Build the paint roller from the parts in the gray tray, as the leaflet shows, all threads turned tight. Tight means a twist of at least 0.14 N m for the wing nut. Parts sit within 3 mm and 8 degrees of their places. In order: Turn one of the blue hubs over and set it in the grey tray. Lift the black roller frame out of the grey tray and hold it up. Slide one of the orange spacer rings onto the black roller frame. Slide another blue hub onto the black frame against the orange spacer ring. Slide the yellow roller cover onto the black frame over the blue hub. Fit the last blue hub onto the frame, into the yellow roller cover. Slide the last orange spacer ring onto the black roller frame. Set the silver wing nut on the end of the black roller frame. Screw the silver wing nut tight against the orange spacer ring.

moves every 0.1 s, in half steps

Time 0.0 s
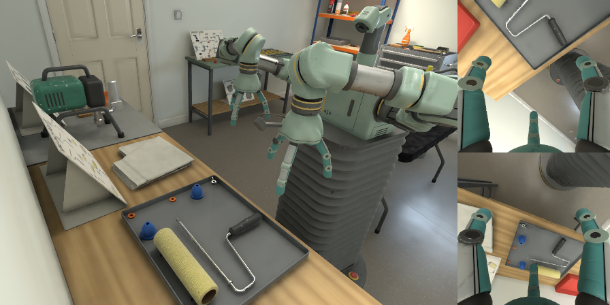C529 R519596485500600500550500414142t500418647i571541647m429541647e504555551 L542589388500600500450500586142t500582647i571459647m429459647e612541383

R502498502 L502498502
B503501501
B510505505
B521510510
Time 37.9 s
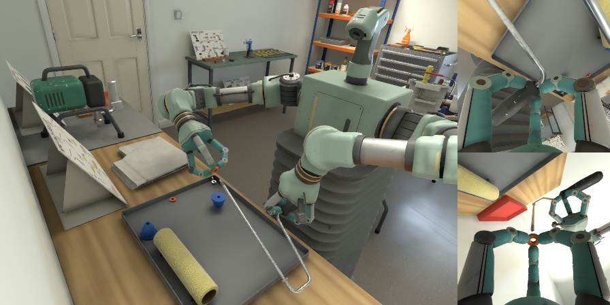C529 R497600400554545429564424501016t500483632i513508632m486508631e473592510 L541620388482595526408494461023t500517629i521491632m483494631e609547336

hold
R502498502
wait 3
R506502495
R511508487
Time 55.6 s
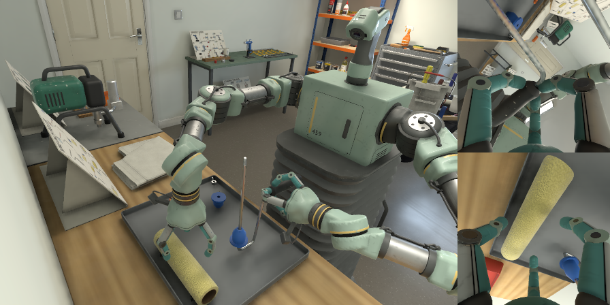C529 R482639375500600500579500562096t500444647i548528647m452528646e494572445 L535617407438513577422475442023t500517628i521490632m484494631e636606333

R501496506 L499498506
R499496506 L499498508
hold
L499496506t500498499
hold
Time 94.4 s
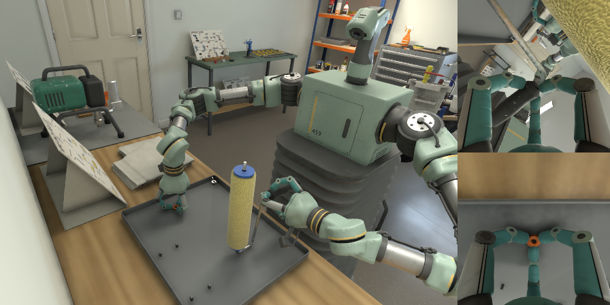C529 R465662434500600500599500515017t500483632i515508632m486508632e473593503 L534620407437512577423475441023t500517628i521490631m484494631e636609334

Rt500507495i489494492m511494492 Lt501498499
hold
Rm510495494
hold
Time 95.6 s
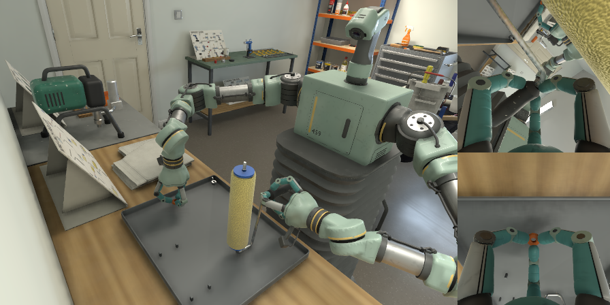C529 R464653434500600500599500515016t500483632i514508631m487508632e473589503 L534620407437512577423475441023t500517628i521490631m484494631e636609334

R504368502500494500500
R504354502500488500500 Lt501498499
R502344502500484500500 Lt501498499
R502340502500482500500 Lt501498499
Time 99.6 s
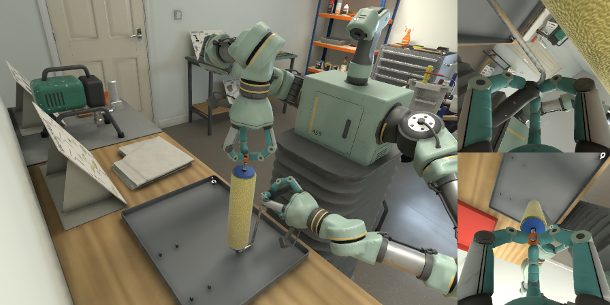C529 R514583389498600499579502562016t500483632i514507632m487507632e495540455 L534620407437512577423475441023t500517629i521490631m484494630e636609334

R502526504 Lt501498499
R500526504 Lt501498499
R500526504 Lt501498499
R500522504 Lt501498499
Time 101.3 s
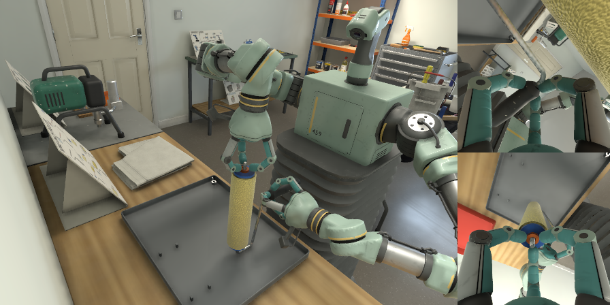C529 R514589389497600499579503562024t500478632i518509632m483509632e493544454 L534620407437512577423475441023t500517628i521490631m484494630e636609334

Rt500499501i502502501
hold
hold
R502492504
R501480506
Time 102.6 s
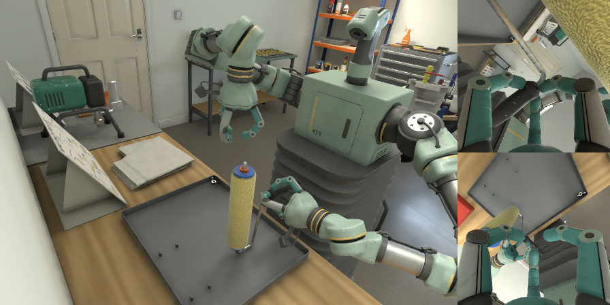C529 R508582413498600499550502587035t500474633i522513632m478513632e484540477 L534620407437512577423475441023t500517628i521490631m484494630e636609334

R462518657502430498500 Lt501498500
R462518657502430498500 Lt501498500
R462520657502428498500
R462520657502428498500 Lt501498499
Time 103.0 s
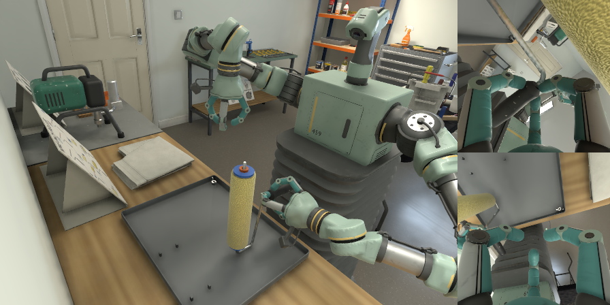C529 R501586440499600499510501599035t500474633i522513632m478513632e478542501 L534620407437512577423475441023t500517629i521490631m484494630e636609334

R465528650502428498500 Lt501498499
R469540634502430498500 Lt501498499
R477564606502428498500
R486594573502428500500
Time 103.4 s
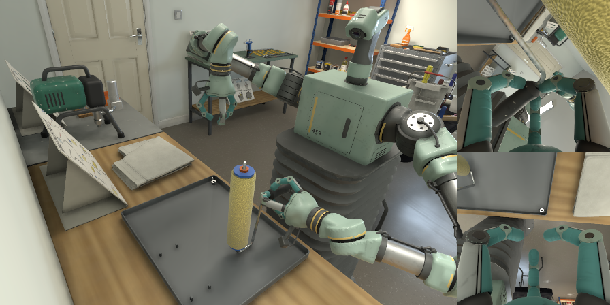C529 R497593460500600499473501596035t500474633i522513632m478513632e479548524 L534620407437512577423475441023t500517628i521490631m484494630e636609334

R492622542502428500500
R498642520502428500500
R499652508502430500500
R502656504500430500500
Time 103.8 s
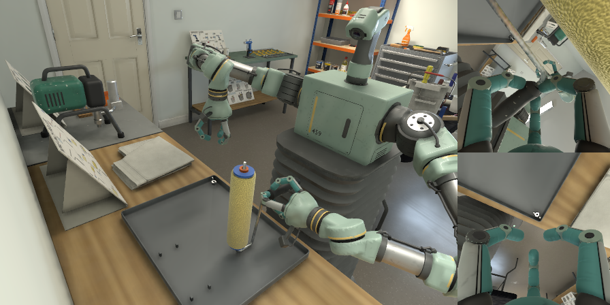C529 R496611463500600500443500582035t500474633i522513632m478513632e477558530 L534620407437512577423475441023t500517628i521490631m483494630e636609334

R504656502500430500500
R504656502498430500500
R504646502498434500500
R504630500498440500500
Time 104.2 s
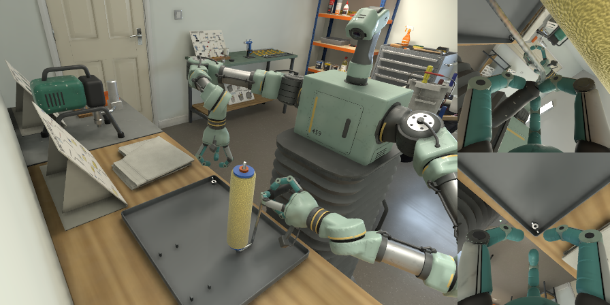C529 R496638463500600500415500553035t500474633i522513632m478513632e476570530 L534620407437512577423475441023t500517628i521490631m483494630e636609334

R504600502500454500500
R502564500500470500500
R502534500500484500500
hold
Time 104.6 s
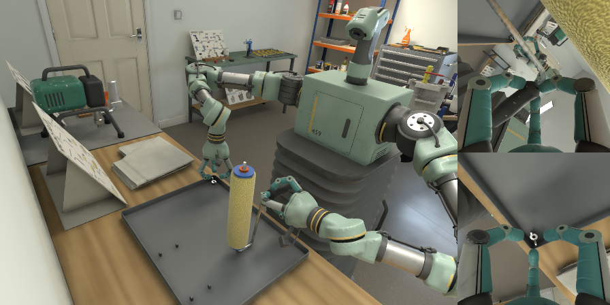C529 R496649463500600500407500538035t500474633i522513632m478513632e475576529 L534620407437512577423475441023t500517628i521490631m483494630e636609334

hold
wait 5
R502498498
hold
hold
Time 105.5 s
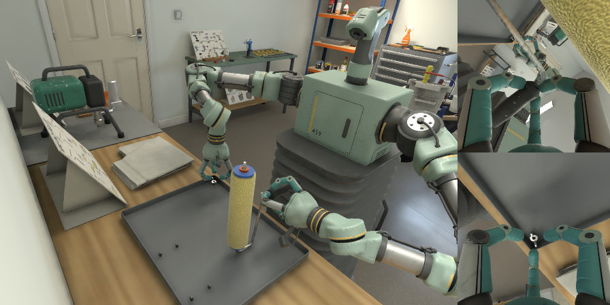C529 R496649463500600500407500537035t500474633i522513632m478513632e475577528 L534620407437512577423475441023t500517628i521490631m483494630e636609334

hold
hold
Rt500493501i507504502m493504502
R502498498t500490506i514508511m486508511
R502498496t500484513i513508513m487508513
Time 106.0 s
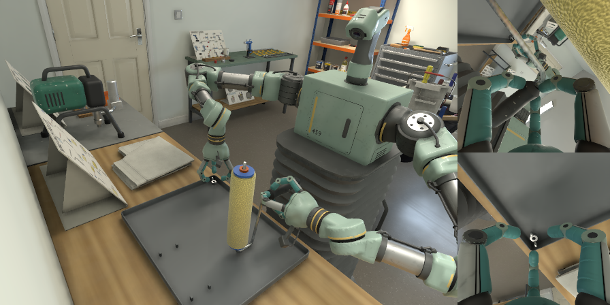C529 R496649463500600500407500537049t500468635i529517637m471516637e475577528 L534620407437512577423475441023t500517628i521490631m483494630e636609334

R503498492i509505510m491505510
R503498492m496502504
R503500492t500498502
R503500492
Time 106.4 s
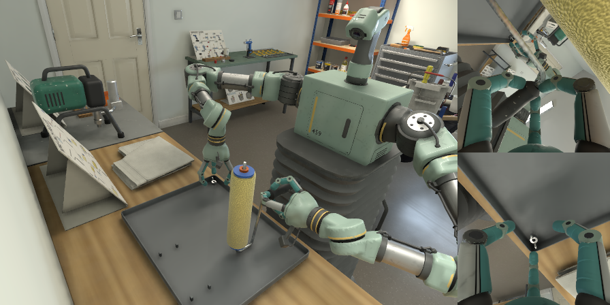C529 R496649462500600500407500537071t500457647i538522647m462522646e475577527 L534620407437512577423475441023t500517628i521490631m483494630e636609334

R503500490
R503500490
R503500490
R503500492
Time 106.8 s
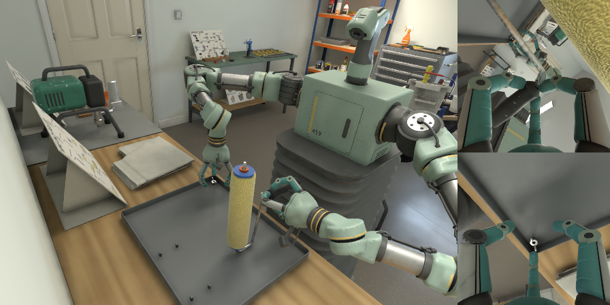C529 R496650460500600500407500537071t500456647i538522647m462522646e474577525 L534620407437512577423475441023t500517628i521490631m483494630e636609334

R501500492
R501502492
R503506492
R503518494
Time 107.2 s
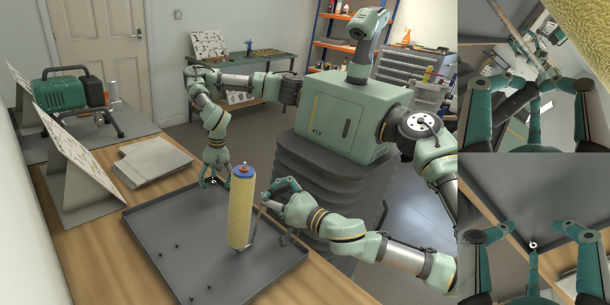C529 R496651459500600500407500537071t500456647i538522647m462522646e474577524 L534620407437512577423475441023t500517628i521490631m483494630e636609334

R502530496
R502532500
R502526500
R501516494
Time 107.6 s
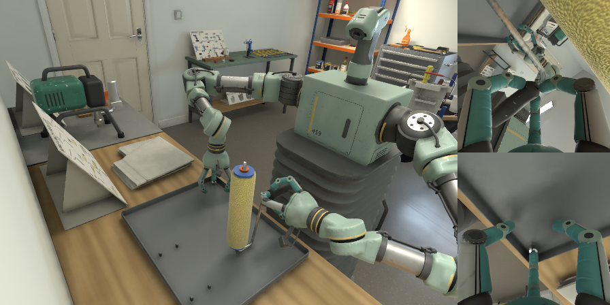C529 R496655458500600500407500537071t500456647i538522647m462522646e474580522 L534620407437512577423475441023t500517628i521490631m483494630e636609334

R499508488
R498502480
R496500472
R495500465m503500501
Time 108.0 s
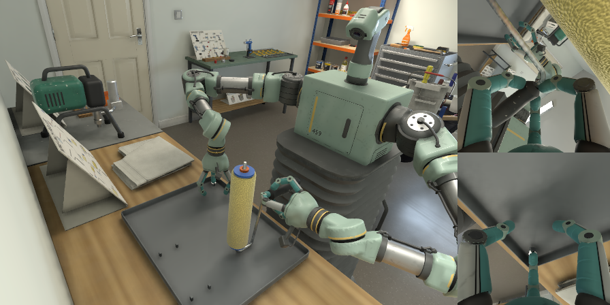C529 R496656456500600501407500537073t500456647i538522647m459522646e473580520 L534620407437512577423475441023t500517628i521490631m483494630e636609334

R495500465
R493500463m504499501
R493500463m505499500
R493502463m506498500
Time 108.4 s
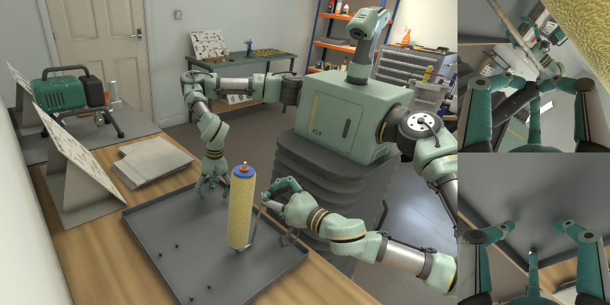C529 R495656451500600501407500538073t500456647i538522647m459523647e472580514 L534620407437512577423475441023t500517628i521490631m483494630e636609334

R495502465m506498500
R495500469m506498500
R496500474m506498500
R498494482m506498500
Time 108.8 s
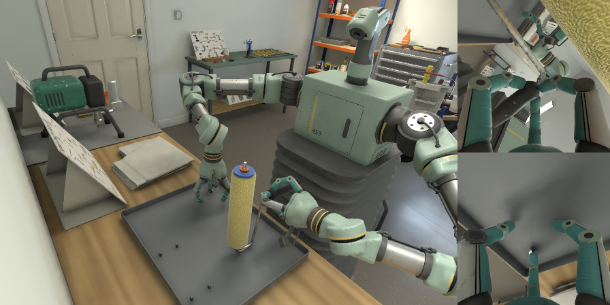C529 R494656446500600502407500537072t500456647i538522647m461522647e472581510 L534620407437512577423475441023t500517628i521490631m483494630e636609334

R499488490
R500482496
R500478500m499500500
R502482502m497501500 Lm519502488
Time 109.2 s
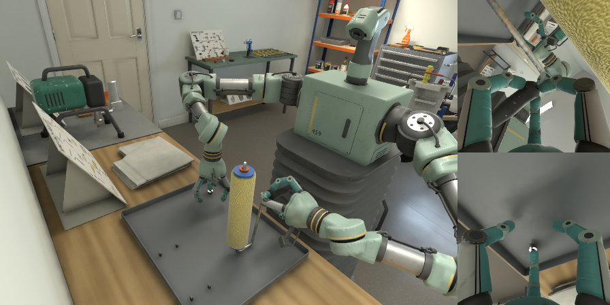C529 R493654444500600500407500537069t500456647i538522647m465521647e472580509 L534620407437512577423475441023t500517628i521490631m483494630e636609334

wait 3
Rm499500500
hold
hold
R502492502t500506493i493496490m507496490
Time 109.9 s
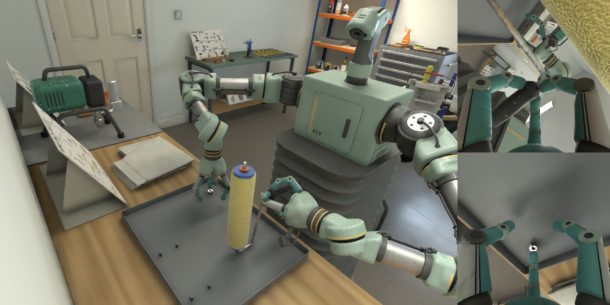C529 R494653444500600500407500537070t500457646i537521646m463521646e472579509 L534620407437512577423475441023t500517628i521490632m483494630e636609334

R502486504t500510489i490494486m510494486
R499482510500506502500t500511488i491495488m509495488
R499484516500510502500t500510492i492496494m508496494
R498490524500516500500i497498498m503498498
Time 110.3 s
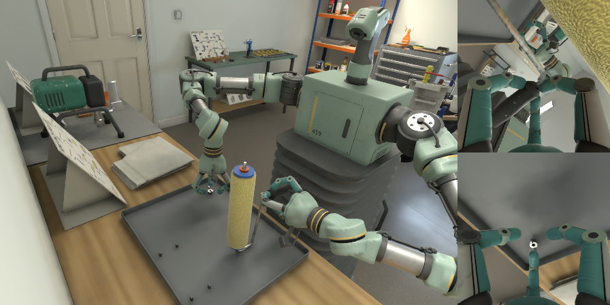C529 R493651445500600500408500539044t500469634i526515633m474515633e472578510 L534620407437512577423475441023t500517628i521490632m483494630e636609334

R497494530500518500500i497498500m503498500
R497498534500520500500t500501502i499499500m501499500
R497498534500520500500t500495503i494497498m505497498
R497500534500520500500t500499501i499499500m501499500
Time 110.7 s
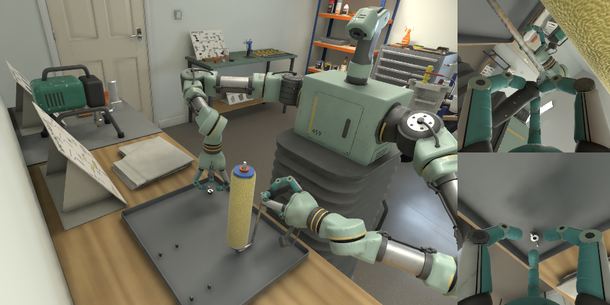C529 R493651450500600500413500549037t500470635i521512632m478512632e472578515 L534620407437512577423475441023t500517628i521490632m483494630e636609334

R497500532500520500500t500503498
R497500530500518500500
R498498526500516500500
R498498518
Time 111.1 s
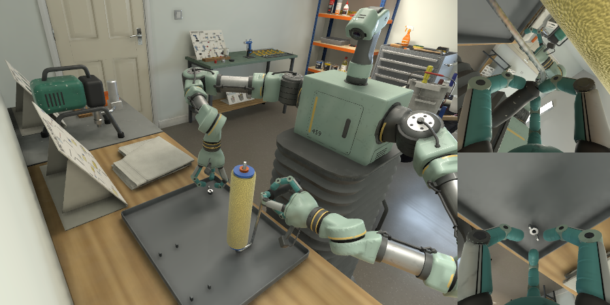C529 R492651455500600500418500557035t500474633i522512632m478513632e473579520 L534620407437512577423475441023t500517628i521490632m483494630e636609334

hold
hold
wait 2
R502510502
R502524504
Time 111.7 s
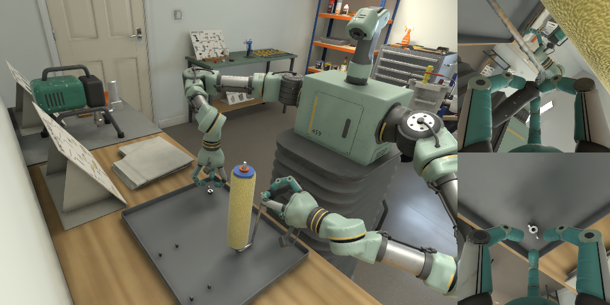C529 R492651455500600500419500558035t500474633i522512632m478513632e473579522 L534620407437512577423475441023t500517628i521490632m483494630e636609334

R502544504
R502556504
R500552502
R502540502
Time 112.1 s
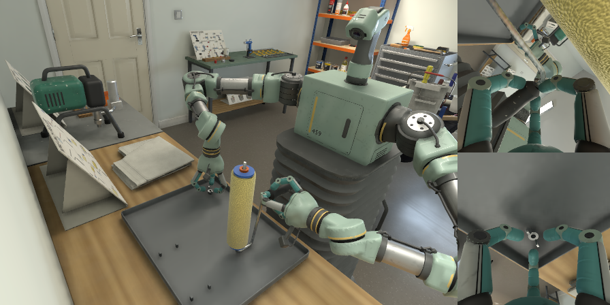C529 R492659456500600501419500558035t500474633i522512633m478513632e474583521 L534620407437512577423475441023t500517628i521490631m483494630e636609334

hold
Lt501498500
Lt501498500
Lt501498499i476507484
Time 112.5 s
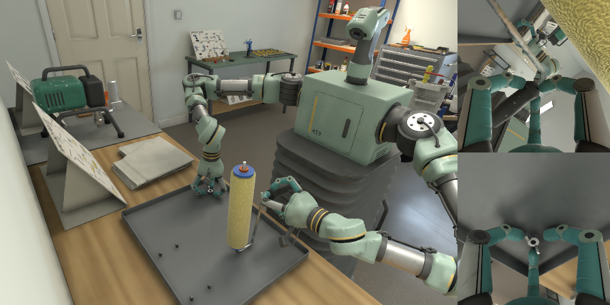C529 R492662456500600501419500558035t500474633i522512633m478513632e474585521 L534620407437512577423475441023t500517629i521490632m483494630e636609334

Lt501498499
Lt501498499
Rt500504500i496498500m504498500 Lt501498499
Lt501498499
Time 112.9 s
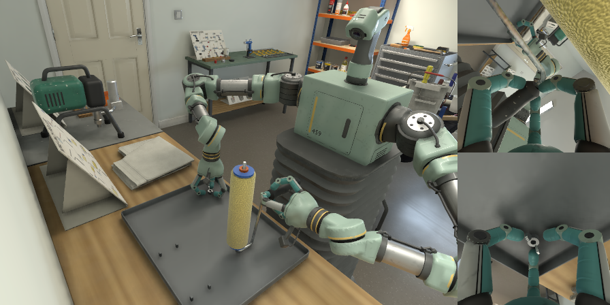C529 R492662456500600500419500558034t500475633i522512633m478512632e474585521 L534620407437512577423475441023t500517628i521490631m483494630e636609334

Rt500504500i496498500m504498500 Lt501498499
Rt500503500i496498500m504498500
Rt500503500i496498500m504498500
Rt500503500i496498500m504498500
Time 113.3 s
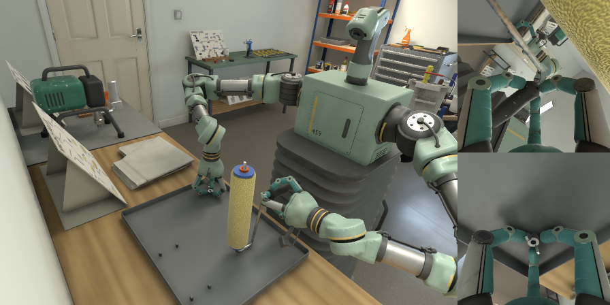C529 R492662456500600500419500558023t500480633i517509633m484510633e474585521 L534620407437512577423475441023t500517628i521490631m483494630e636609334

Rt500504500i496498500m504498500
Rt500504500i496498500m504497500
Rt500504500i499500500m504497500
Rt500505500m500501500
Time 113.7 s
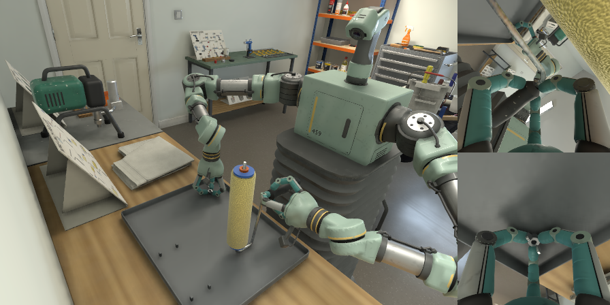C529 R492662456500600500419500558015t500484633i514509633m487507633e474585521 L534620407437512577423475441023t500517628i521490631m483494630e636609334

Rt500501499i498498499m501500499
Rt500501498i495496497m504498497
Rt500503497i492494495m507495495
Ri494496496m506497497
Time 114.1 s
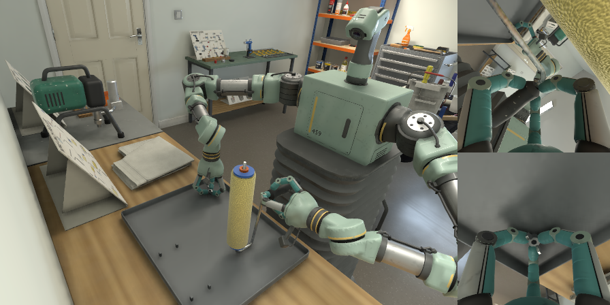C529 R492662456500600500419500558014t500484633i513508633m488506632e474585521 L534620407437512577423475441023t500517628i521490631m483494630e636609334

hold
Rm504499498
Ri494496496
hold
Rm505498497
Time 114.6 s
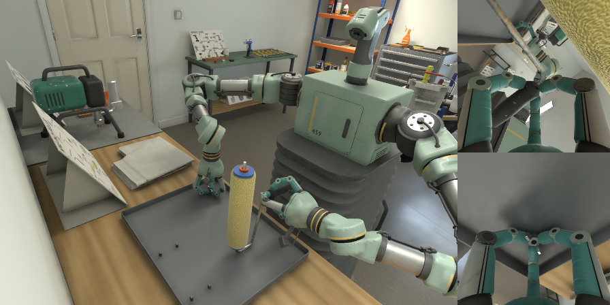C529 R492662456500600500419500558013t500484633i513508633m489506632e474585521 L534620407437512577423475441023t500517628i521490631m483494630e636609334

Rt500504497
hold
hold
R500490502
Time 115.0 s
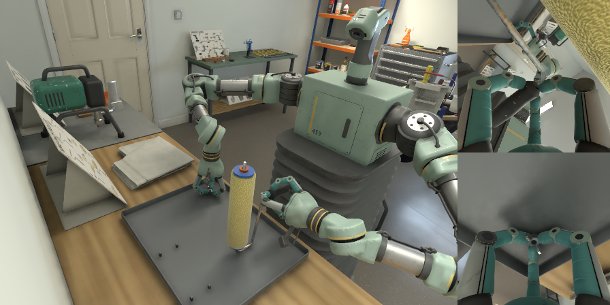C529 R492662456500600500419500558013t500485632i513508633m489506632e474585521 L534620407437512577423475441023t500517628i521490631m483494630e636609334

R500480502i493495495
R502456502
R502432500
R502404500500496500500m506497496
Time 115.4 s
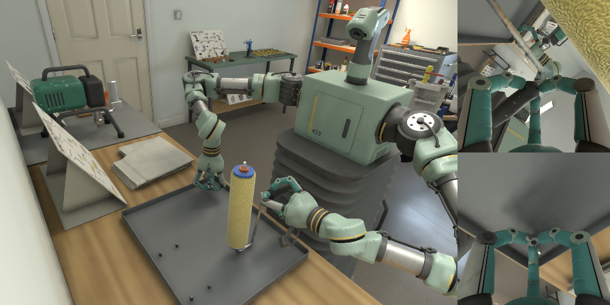C529 R492655456500600500419500558013t500485632i513508633m489506632e474582522 L534620407437512577423475441023t500517628i521490631m483494630e636609334

R502380500500490500500t500505497
R502362502500478500500
R502350502500468500500e505408508
R502342502500460500500
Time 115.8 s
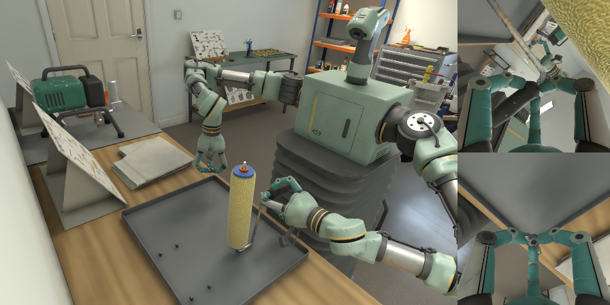C529 R492635456500600500413500549013t500485632i513508633m489506632e474571523 L534620407437512577423475441023t500517628i521490631m483494630e636609334

R502338500500456500500
R502338500500454500500
R504338500500454500500
R504342496500454500500
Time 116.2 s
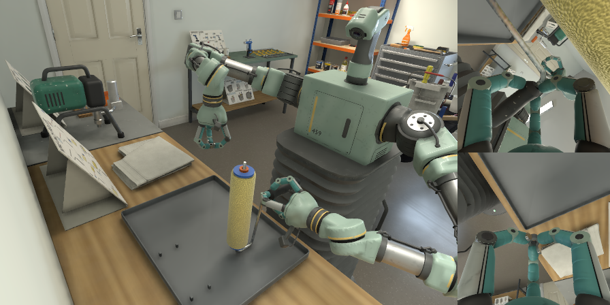C529 R492611456500600499404500527013t500485632i513508633m489506632e476557524 L534620407437512577423475441023t500517628i521490631m483494630e636609335

R507348489502454500500
R515368463502452500500
R526390434500452500500
R536416403500452500500
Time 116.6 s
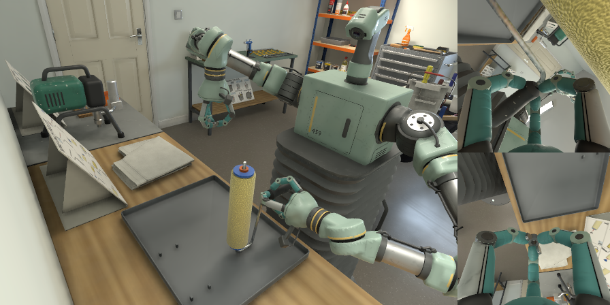C529 R494591450500600500400500502013t500485632i513508633m489506632e479544520 L534620407437512577423475441023t500517628i521490631m483494630e636609335

R543436377500452500500 Lt501498500
R548450362500452500500 Lt501498500
R550456356500454500500
R551458354500454500500i492494494m505497497 Lt501498499
